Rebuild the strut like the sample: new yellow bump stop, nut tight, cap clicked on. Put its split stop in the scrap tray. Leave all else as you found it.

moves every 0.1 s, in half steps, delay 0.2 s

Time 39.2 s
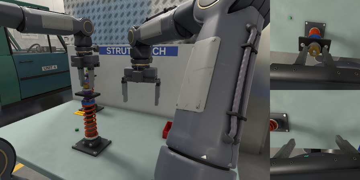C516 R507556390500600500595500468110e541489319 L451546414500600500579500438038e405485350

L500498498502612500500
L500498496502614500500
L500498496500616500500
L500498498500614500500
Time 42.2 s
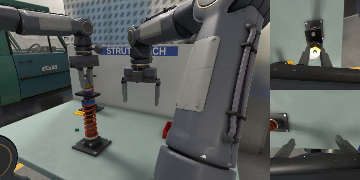C516 R507556390500600500595500468110e541489319 L451546414500600500455500411026e403487352

L504498498502386500500
L504498498502388500500
L504498498502382500500
L504498498502382500500
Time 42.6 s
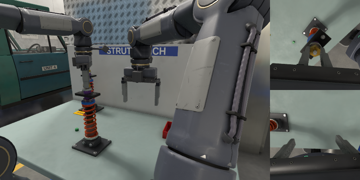C516 R507556390500600500595500468110e541489319 L451546414500600500535500406026e405486351

L504498498502386500500
L504498498502386500500
L504498498502384500500
L504498498502386500500
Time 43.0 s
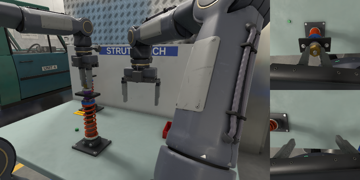C516 R507556390500600500595500468110e541489319 L451546414500600500593500464026e406485349

L504498498500384500500
L504498498500384500500
L504498498502386500500
L504498498500386500500
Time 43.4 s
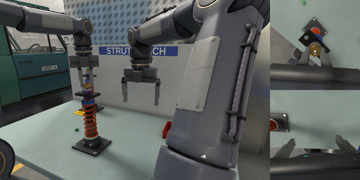C516 R507556390500600500595500468110e541489319 L451546414500600500589500545026e408484348

L504498498500386500500
L504498498500386500500
L504498498500388500500
L504498498500400500500
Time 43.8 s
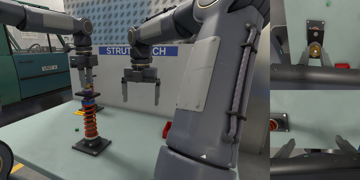C516 R507556390500600500595500468110e541489319 L451546414500600500526500597026e410483347

L504498498500418500500
L504496498500452500500
L504494498
L504492498502496500500
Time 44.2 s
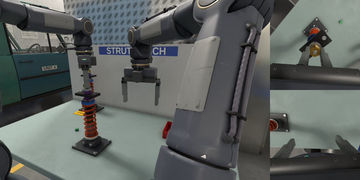C516 R507556390500600500595500468110e541489319 L451546414500600500462500593026e412483346

L504492498
hold
L502496496500500498500
hold
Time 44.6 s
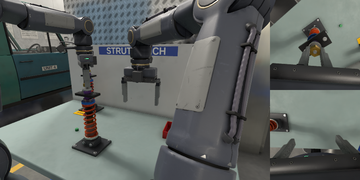C516 R507556390500600500595500468110e541489319 L451545414499600500459499591026e412483346

hold
L502484496
L502472498
L500460498500502500500
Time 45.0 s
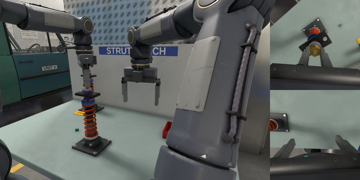C516 R507556390500600500595500468110e541489319 L451545414500600500458500591026e412483346

L492458502500504500500
L470470512500512500500
L448488521500520500500
L426502531500528500500
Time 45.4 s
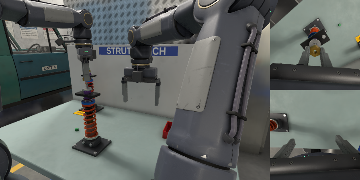C516 R507556390500600500595500468110e541489319 L451538414500600500460500592026e412483346

L416508537500534500500
L416514537500536500500
L422522533502536500500
L428530529502536500500
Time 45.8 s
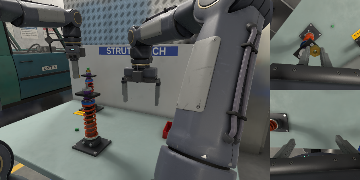C516 R507556390500600500595500468110e541489319 L434538422500600500482500598026e408484348

L436536525500538502500e482512520
L444544523500538502500e484514522
L452552521500538500500
L462562516500538500500
